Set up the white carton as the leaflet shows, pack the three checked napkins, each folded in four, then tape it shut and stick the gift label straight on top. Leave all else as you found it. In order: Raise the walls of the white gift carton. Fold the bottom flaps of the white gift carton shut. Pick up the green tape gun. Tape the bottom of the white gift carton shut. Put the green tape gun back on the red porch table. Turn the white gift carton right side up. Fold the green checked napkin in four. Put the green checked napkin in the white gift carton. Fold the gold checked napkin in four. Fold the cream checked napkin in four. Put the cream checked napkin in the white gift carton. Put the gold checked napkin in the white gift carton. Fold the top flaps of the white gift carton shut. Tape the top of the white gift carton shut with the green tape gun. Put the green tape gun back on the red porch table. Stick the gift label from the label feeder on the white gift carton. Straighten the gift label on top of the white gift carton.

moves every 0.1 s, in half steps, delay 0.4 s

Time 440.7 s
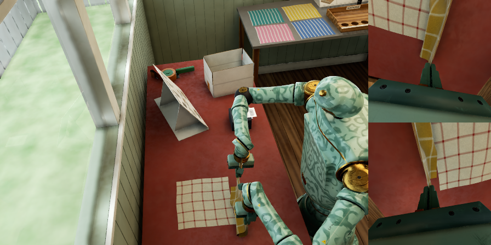C544 R534811481491600499401491494002e548751553 L534811422490599500599510506002e574760359

R520520502499500510500 L523518500499500510500
R522520502501500511500 L523520500499500510500
R522520502501500511500 L521520500499502510500
R521520500502500509500 L521520500500500508500
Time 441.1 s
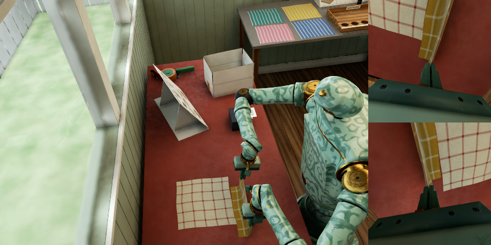C544 R539815481483598499402483494002e548753554 L538815422482598499598518506002e578764357

R523520500502500509500 L523520500499500510500
R522522502499500510500 L523520500499500510500
R522522502499500510500 L523520500501500511500
R520520502501500511500 L521520500501500511500
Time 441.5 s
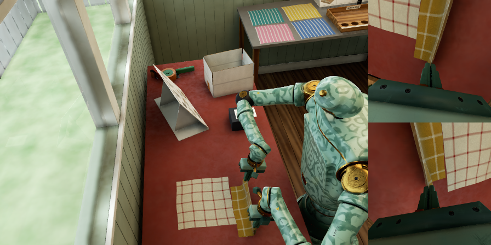C544 R543820481475597499403475494002e549756554 L543820422475597499597525506002e582767355

R522520502501500511500e505524491 L521520500499500510500
R522518502500500508500 L523518500500500508500
R522516502500500508500 L525516501500500508500
R523516500502500509500 L523516500500500508500
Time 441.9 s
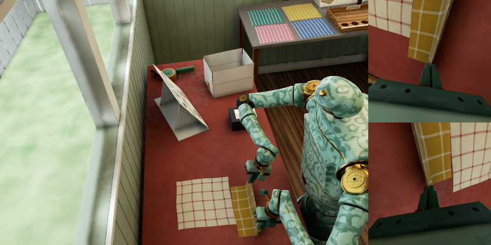C544 R548825481468595499406468494002e549760552 L548824422467594500594533506002e586771353

R523516500502500509500 L523516498498500508500
R522516502500500508500 L523516498498500508500
R522516502500500506500 L521514500500500506500
R514510502 L515508500501498504500
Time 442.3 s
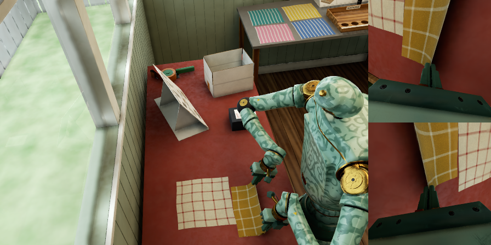C544 R553828481461592499408461494002e550765550 L553828423461592500592539506002e591774352

hold
hold
hold
R508496502500500494510 L506496500498500491510
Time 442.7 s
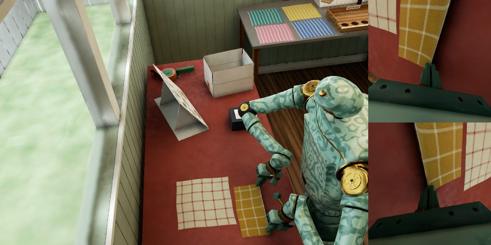C544 R558832481457590499410457494002e551768547 L558832422456590500590544506002e595777352

R514492502500500485522 L512492501500502485522
R514490502501500484500 L512492501501502484500
R514488502501500482503 L515492500499500481503
R513482499502500478500 L512484501500500477500
R510476501501500475503 L508476500501500473503
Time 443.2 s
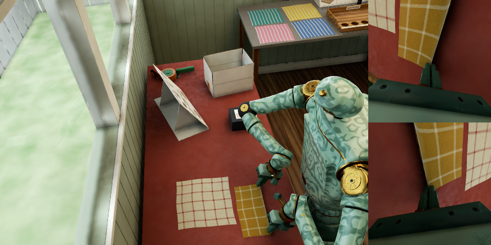C544 R558832481458591499409458494005e551768547 L558832422458591499591542506005e595777352

R508474500499500473500 L508474500499500473500
R508476500499500475500 L508476502499500475500
R504482499501500484500 L504484501501500484500
R502494499 L502494501
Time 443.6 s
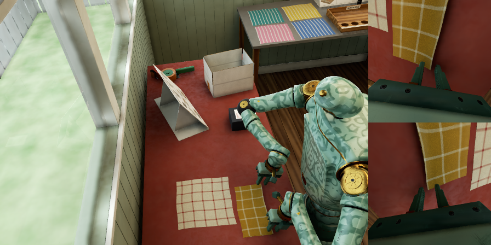C544 R561829482472596500404472494027e550765549 L561829423472596500596528506027e592775352

hold
hold
R474486505499502496505 L478488504499500496505
R448474508498502491511 L454476508500500492511
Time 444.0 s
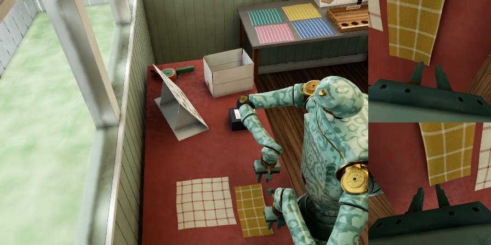C544 R562824482489599500401489493030e550761552 L562825423489599500599511506030e587770353

R439470510498502491500 L441470510501500490500
R442472508500500492505 L443470511501502490505
R442470506500500492500 L445470509500502492500
R440474508500502492500 L446474508500500494500
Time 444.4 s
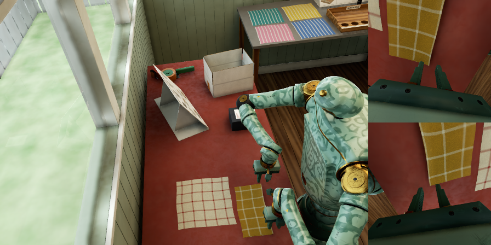C544 R561823482490600500401490494035e550760553 L561824423490600500599510506034e585770354

R432486512499502496500 L438486512499500496500
R430498513e505512505 L432500514
R430504513e502514499 L428506513
R428506513 L428506513
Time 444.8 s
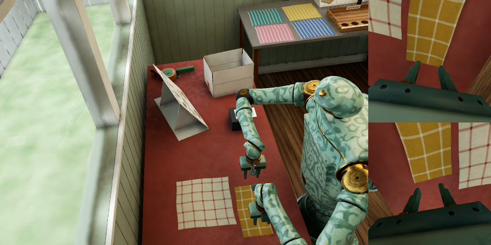C544 R547817484498600500400498494046e549755557 L548817425498600500600502505046e577765358

R428506513 L430506513
R425506514 L427506515
R427506515 L427506515
R428506513 L428506513
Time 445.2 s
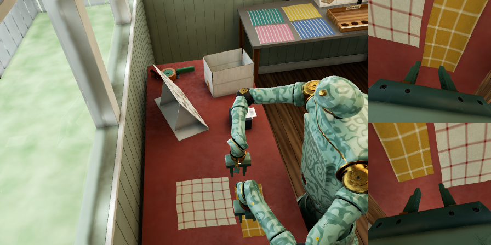C544 R532816487500600500400500495046e550756557 L533816428501600500600499505046e569765366

R428506513 L430508513
R430506511 L432508512
R449516511 L448516508
R467524505 L465524507
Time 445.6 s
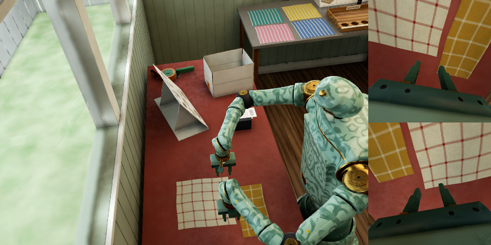C544 R515818490501600500400501495046e549757554 L517817431501600500600499505046e563765376

R475528501 L474528505
R477528502 L474528503
R476528504 L474530503
R476528504 L474530503
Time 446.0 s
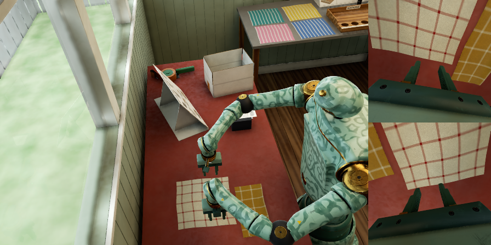C544 R501820493501600500400501495046e548758547 L503820434501600500600499505046e557766387

R476526504499500502500 L476528504
R479524502 L478526504
R487514501 L485516502
R496504501 L496506501
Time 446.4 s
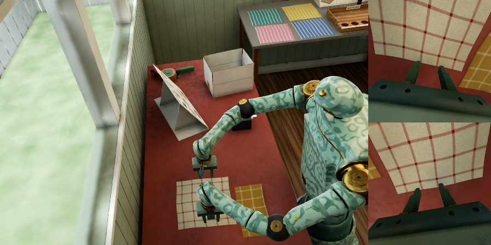C544 R495827493501600500400501495046e548761542 L497826435501600500600499505046e556768395

hold
hold
hold
hold
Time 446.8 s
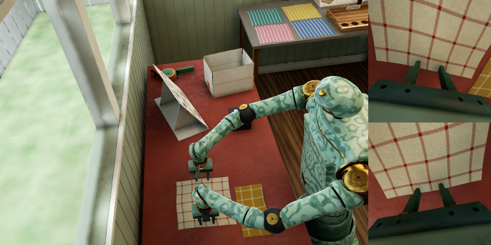C544 R490832494501600500400501495046e548763536 L492832436501600500600499505046e555769402

hold
R501498498
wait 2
R502498501
hold
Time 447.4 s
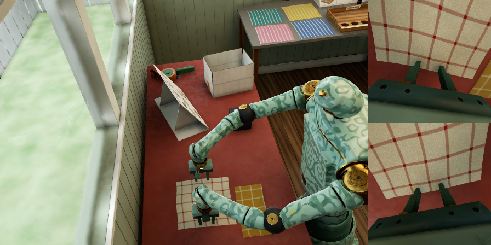C544 R490832494500600500400500495046e548763536 L492832436500600499600500505046e555769401

R502502501 L500502500
R500508500 L496506499
R500510500 L496510501
R500510500 L498512501
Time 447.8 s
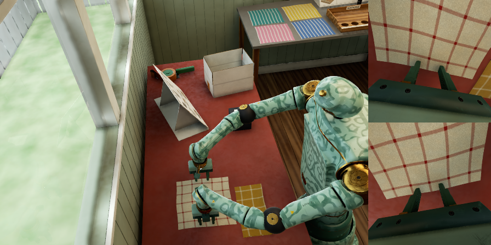C544 R490832494500600500400500495046e548763536 L492832436500600499600500505046e555769401

R502510501 L502510501
R502508501 L502510499
R500508500 L502508499
R500508500 L502506499
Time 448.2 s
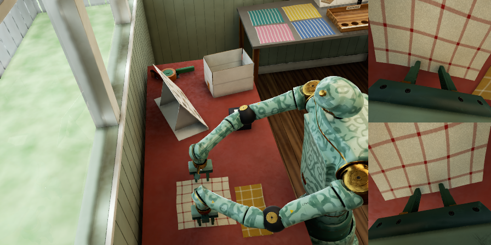C544 R490833494500600500400500495046e548764535 L491833436501600499600500505046e555769403

hold
hold
R500506500
hold
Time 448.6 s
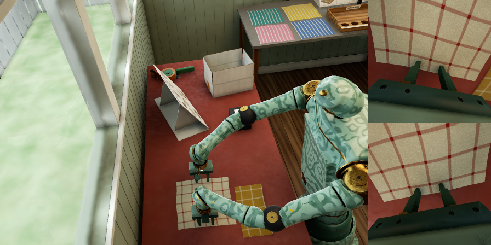C544 R491835494500600500400500495046e549765534 L491834436500600499600500505046e555769403

R500504500499500502492 L502506501500500500492
hold
R500506500 L502506499501500498490
R499506502500500500503 L501504498501500498503
L501504498500500500500
hold
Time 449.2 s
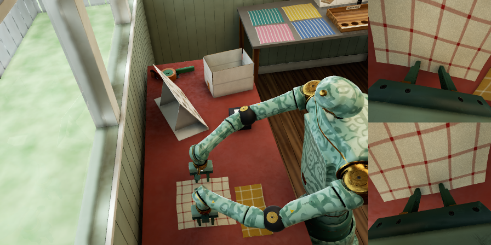C544 R491835494500600500400500495046e549765535 L491834436500600499600500505041e555769403

R500506500500500500491 L500506500500500500492
hold
R500504500499500502490
R500506500499500502503
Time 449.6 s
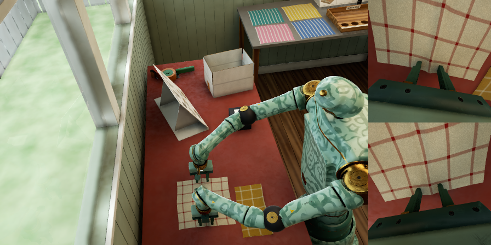C544 R490835494500600500400500495041e549765534 L491833436500600500600500505041e555769403

L502506499500500500503
hold
R502506501500500500493 L501504498500500500492
L500506500
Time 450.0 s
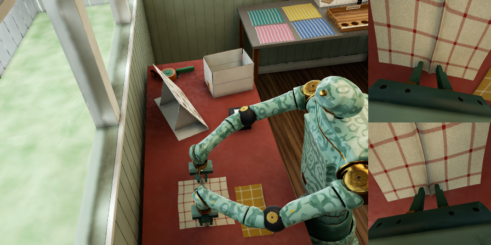C544 R490835494500600499400500495026e549765535 L491834436500600500600500505033e555769403

L500506500500500500503
hold
R499506502500500500496 L502506501500500500494
hold
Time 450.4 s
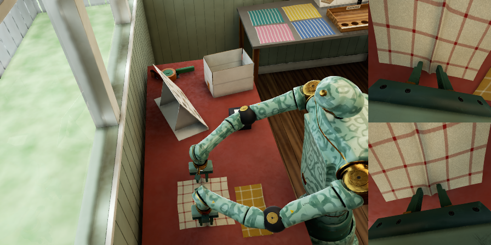C544 R490835494500600499400500495029e549765535 L491833436500600500600500505028e555769403

hold
hold
R500506500500500500494 L501506498501498498495
hold
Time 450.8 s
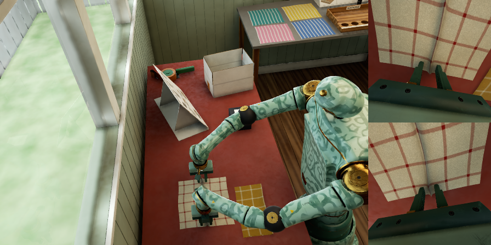C544 R491835494500600499400500495024e549765535 L491833436500600500600500505029e555769403

L500506500500500500500
hold
R500506500500500500494 L501506498500500500495
hold
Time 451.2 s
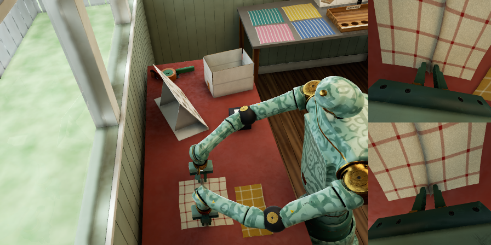C544 R491835494500600499400500495019e549765534 L491833436500600500600500505018e555769403

hold
hold
R499506502500500500496 L500506500500500500495
hold
